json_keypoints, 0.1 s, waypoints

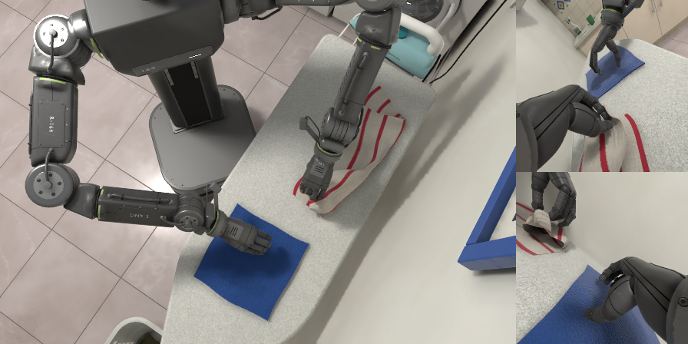R 565 68 921, 15 36 -92, 67 65 36, 53, tips 13 7 105, 17 72 105, 4 72 105, -11 72 102, -23 74 92. L 484 232 954, 2 -2 -100, -74 67 -3, 0, tips 14 -32 105, 17 -45 103, 4 -37 97, -11 -65 102, -23 -67 92. Camera 693 37 2003, -25 8 -96, 31 95 -1
{"right": {"points": [546.6, 24.8, 1031.8, 540.3, 44.7, 908.2, 588.8, 92.0, 934.7], "thumb": [12.6, 6.7, 104.5], "index": [17.2, 71.9, 105.5], "middle": [3.5, 72.1, 104.8], "ring": [-10.7, 71.9, 102.0], "little": [-22.8, 73.8, 91.7]}, "left": {"points": [481.5, 234.0, 1074.1, 476.6, 238.5, 953.8, 491.5, 225.1, 954.4], "thumb": [14.3, -31.9, 104.6], "index": [17.1, -44.6, 102.8], "middle": [3.8, -37.3, 97.5], "ring": [-10.7, -65.1, 102.2], "little": [-23.3, -67.0, 91.6]}}

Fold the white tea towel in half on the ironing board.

{"right": {"points": [546.7, 25.6, 1031.9, 539.8, 45.3, 908.3, 589.0, 92.4, 934.6], "thumb": [12.1, 6.3, 104.8], "index": [17.4, 71.5, 105.5], "middle": [3.6, 71.4, 104.8], "ring": [-10.6, 72.1, 102.0], "little": [-22.9, 73.0, 91.7]}, "left": {"points": [476.5, 229.8, 1054.3, 470.8, 234.5, 934.1, 485.7, 221.2, 934.5], "thumb": [15.5, -41.1, 101.5], "index": [17.5, -36.1, 98.5], "middle": [4.5, -37.2, 97.4], "ring": [-10.6, -65.2, 101.7], "little": [-23.2, -67.1, 91.6]}}
